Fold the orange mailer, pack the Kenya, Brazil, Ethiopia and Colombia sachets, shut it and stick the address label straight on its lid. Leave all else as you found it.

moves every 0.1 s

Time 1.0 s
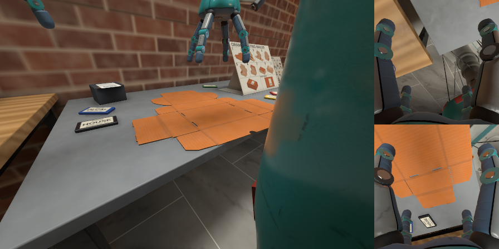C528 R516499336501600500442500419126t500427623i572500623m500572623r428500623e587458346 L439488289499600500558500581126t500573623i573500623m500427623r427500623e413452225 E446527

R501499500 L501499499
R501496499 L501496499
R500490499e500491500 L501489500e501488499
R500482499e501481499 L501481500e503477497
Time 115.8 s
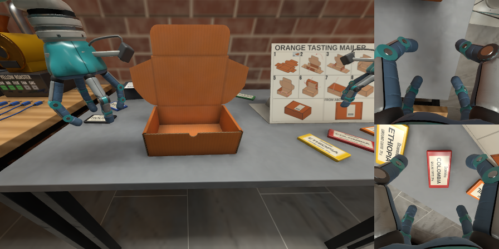C533 R625534332500600500600500497099t500444623i557500623m500556623r444500623e635486261 L452532311504600501579498438069t500542623i541500623m500459623r458500623e385490281 E500533

R509535491e503510491
R511541489
R511540490
R506539493
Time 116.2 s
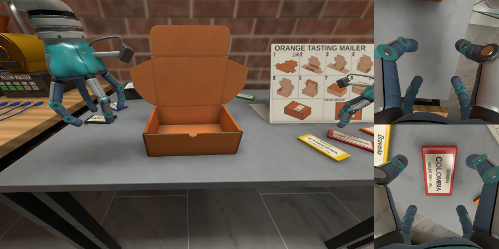C533 R629549329500600500600500497099t500444623i557500623m500556623r444500623e636492257 L452532311504600501579498438069t500542623i541500623m500459623r458500623e385490281 E500533

R503537496
R501527497
R500516498
R500508498
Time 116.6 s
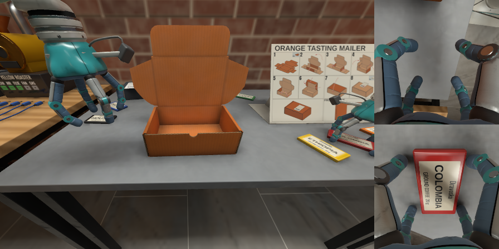C533 R630562329500600501600500497099t500444623i557500623m500556623r444500623e635497257 L452532311504600501579498438069t500542623i541500623m500459623r458500623e385490281 E500533

hold
Rm500501500r499500500
hold
R500507498t500506500i495500500m500496500r505500500
R500504498i494500500m500495500r506500500
R500501498t500505500
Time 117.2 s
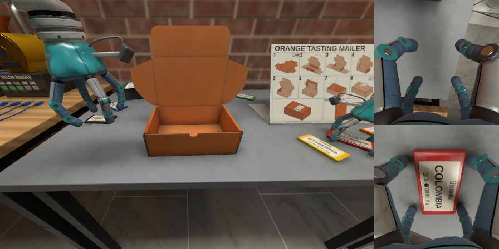C533 R630562329500600501600500497098t500445623i556500622m500556623r445500623e635497257 L452532311504600501579498438069t500542623i541500623m500459623r458500623e385490281 E500533

R501500498t500504500i493500500m500494500r506500500
Ri493500501m500494501r506500501
R500500498i493500501m500494500r506500500
Rt500497500i494500501m500494500r506500500
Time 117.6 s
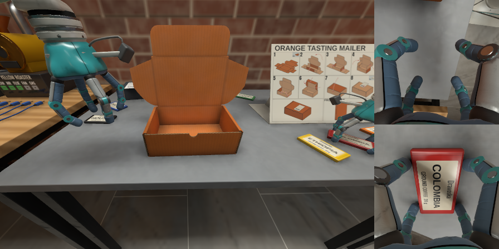C533 R630562328500600500600500497089t500449623i551500623m500551623r451500623e635497257 L452532311504600501579498438069t500542623i541500623m500459623r458500623e385490281 E500533

Ri494500500m500495500r505500500
Rm500501500r499500500
Rr499500500
Ri494500500m500501500
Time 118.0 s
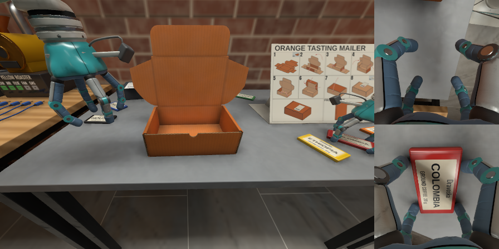C533 R630562328500600501600500497091t500445623i548500623m500550623r452500623e635497257 L452532311504600501579498438069t500542623i541500623m500459623r458500623e385490281 E500533

hold
hold
Ri495500500
R500499499i495500500
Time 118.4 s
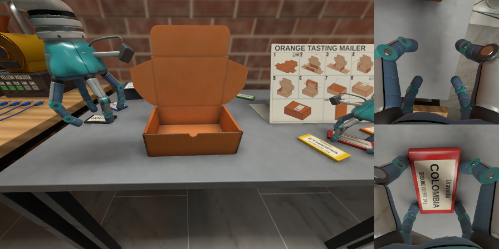C533 R630562328500600501600500497091t500445623i546500622m500550623r451500623e635497257 L452532311504600501579498438069t500542623i541500623m500459623r458500623e385490281 E500533

R500491499i495500501
R500480499i494500501
R501467500t500505500i498500500m500497500r503500500
R500460500t500509500i493500499m500491500r509500500
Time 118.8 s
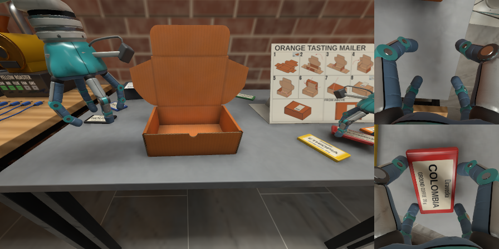C533 R630555328500600500600500497091t500446623i543500623m500550623r451500623e636493256 L452532311504600501579498438069t500542623i541500623m500459623r458500623e385490281 E500533

R500456500t500512500i488500498m500486499r515500499
R500457500t500512500i485500498m500485499r515500499
R500457500i484500498r514500499
R500459500i485500497m500489499
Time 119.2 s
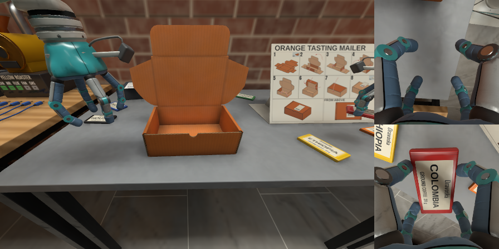C533 R630536328500600500600500497077t500453623i541500623m500543623r455500623e638485256 L452532311504600501579498438069t500542623i541500623m500459623r458500623e385490281 E500533

R500475500r514500498
R500491499m500493499
hold
hold
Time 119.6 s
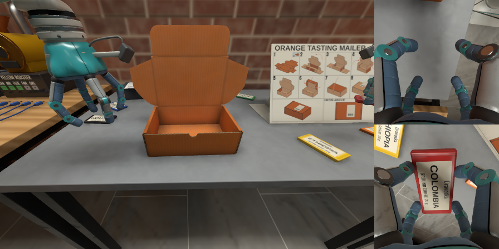C533 R630530328500600500600500497074t500454623i538500622m500542623r457500623e638483256 L452532311504600501579498438069t500542623i541500623m500459623r458500623e385490281 E500533

R474499501500495500500e497500506
R448499502500489500500e493503512
R437498501500487500500i489500498m501492499r510500499
R439498501500487500500
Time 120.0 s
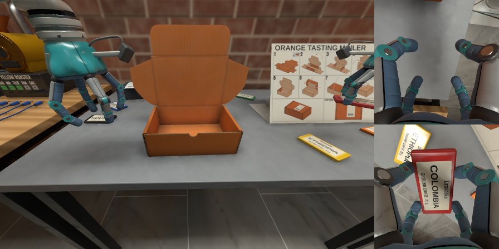C533 R612530328500600500600500510074t500454623i538500622m500542623r458500623e636484261 L452532311504600501579498438069t500542623i541500623m500459623r458500623e385490281 E500533

R439499501500487500500
R439499501500487501500
R439499501500487501500i490501499m501492499r509501499
R439499501501487501500i491501499m501492499r509501499
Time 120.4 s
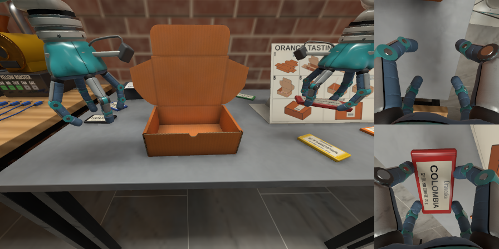C533 R585530329500600499595500530074t500454623i537500622m500541623r459500623e627489271 L452532311504600501579498438069t500542623i541500623m500459623r458500623e385490281 E500533

R439499500500487501500i491501499m502492499r509501499
R439499500500487500500i491501498m502492499r508501499e467503528
R440500501500487500500i491501498m502492499r508501499e467493528
R439500501500487501500i491501498m502492499r508501499e463493527
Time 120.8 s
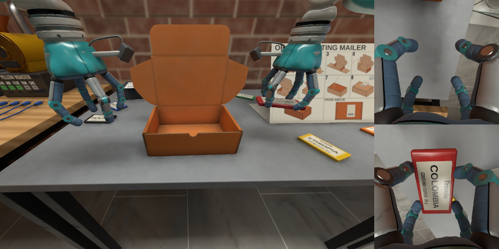C533 R558531329500600499587500549074t500454623i537500623m500541623r459500623e612490284 L452532311504600501579498438069t500542623i541500623m500459623r458500623e385490281 E500533

R440500500501487501500t500505499i492501498m502492499r508501499
R438500500501487500500i492501499m502492499r508501499
R440500501500487500500i492501499m502493499r508501499
R441502500500487501500i492501499m502493499r508501499
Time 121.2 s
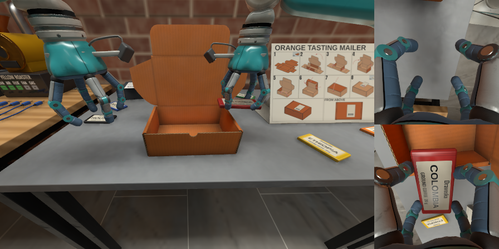C533 R531532330500600499576500565074t500454623i537500623m500541623r460500623e592490293 L452532311504600501579498438069t500542623i541500623m500459623r458500623e385490281 E500533

R451512501500490501500i492501499m502493499r508501499
R463524503500492500500i491501498m503493499r508501499
R480536504i491501498m503493499r508501499
R494544504i491501498m503493499r509501499
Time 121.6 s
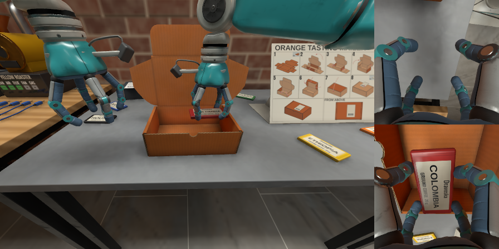C533 R515542332500600499568501574074t500454623i537500623m500541623r459500623e576494295 L452532311504600501579498438069t500542623i541500623m500459623r458500623e385490281 E500533

R501542504i491501498m503493499r509501499
R500536503i491501498m503493499r509501499
R500527502i490501498m503493499r509501499
R500519500501499500500i490501498m503493499r509501499
